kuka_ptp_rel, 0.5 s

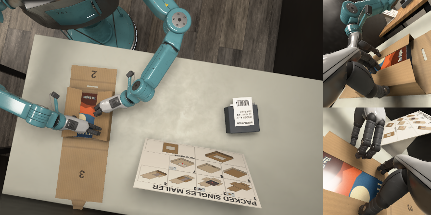R joints 90 31 -70 85 78 -64 0, 621 -86 45, 2 2 -100, 63 78 3, 96, tips 16 -8 122, 21 106 124, 4 105 125. L joints 92 31 -80 81 121 -46 -50, 580 13 50, 5 -36 -93, -12 92 -37, 45, tips 15 -17 125, 21 -77 125, 4 -77 125. Torso joints 199. Base. Camera 723 210 1160, -7 2 -100, 29 96 0

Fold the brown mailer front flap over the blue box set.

R: PTP_REL {A1 -0.14, A2 -0.09, A3 -0.07, A4 -0.12, A5 -0.09, A6 0.13, A7 -0.04}
R: GRIP(95.7)
R: SET_middle({middle_x 0.5, middle_y 1.5, middle_z 0.3})
L: PTP_REL {A1 -5.41, A2 15.54, A3 2.01, A4 19.70, A5 0.91, A6 8.88, A7 2.07}
L: GRIP(44.5)
L: SET_thumb({thumb_x -2.2, thumb_y 2.9, thumb_z -0.4})
